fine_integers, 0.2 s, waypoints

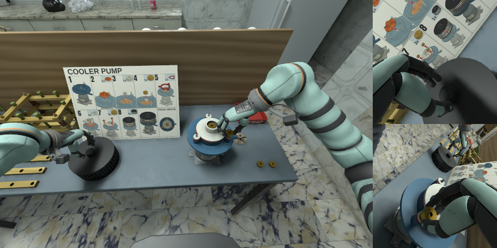R 432 -153 179, 0 -1 -100, 5 100 -1, 16, tips 13 25 104, 21 54 105, 5 54 104. L 437 327 100, 0 -1 -100, -99 16 0, 36, tips 13 -15 105, 20 -63 106, 5 -63 105. Base. Head -2 41. Camera 149 -3 551, 65 -3 -76, -4 -100 1
43198,-15305,17920,-711,-31402,105,1619,1270,2516,10382,2058,5432,10532,495,5357,10405,43677,32679,9950,20258,-23927,39,3575,1263,-1500,10477,2010,-6325,10562,530,-6345,10483,0,0,0,-410,7168

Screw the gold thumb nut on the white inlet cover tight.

43200,-15240,17890,-7773,-30501,-22,130,1670,4516,9582,1758,4132,10032,495,4657,10105,43714,32678,9938,20266,-23931,30,3577,1262,-1511,10480,2006,-6320,10564,530,-6396,10460,1,-4,-2,-403,7167
